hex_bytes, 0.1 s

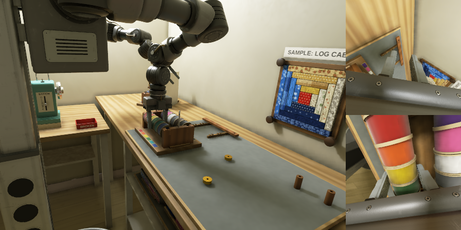R -53 321 849, 0 100 0, 89 0 45, 57. L 18 169 1143, 71 71 1, 71 -71 3, 30. Base. Camera 1206, 1 31 95, 100 -4 0

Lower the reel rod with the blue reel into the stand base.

8028018077F680A80061A800800800800800800BB2800800800
